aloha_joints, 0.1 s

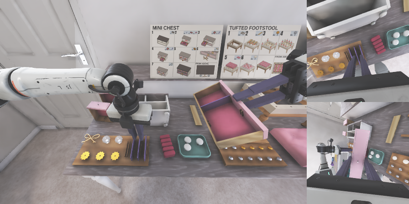R joints 78 81 -63 96 -38 88 -159, 401 -282 264, 0 82 -58, 0 -58 -82, 49. L joints 96 30 -90 116 -85 86 77, 367 62 109, 1 -7 -100, -17 -98 7, 17. Torso joints 293. Base. Head 0 42. Camera 154 0 489, 74 0 -67, 0 -100 0
[1.671, 0.521, -1.577, 2.033, -1.479, 1.500, 1.342, 0.14, 1.361, 1.418, -1.094, 1.676, -0.661, 1.529, -2.781, 0.39, 0.293, 0.000, 0.000, 0.000, 0.002, 0.734]

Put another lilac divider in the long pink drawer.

[1.659, 0.561, -1.622, 2.076, -1.504, 1.522, 1.489, 0.14, 1.360, 1.418, -1.094, 1.675, -0.659, 1.529, -2.782, 0.31, 0.293, 0.000, 0.000, 0.000, 0.001, 0.734]
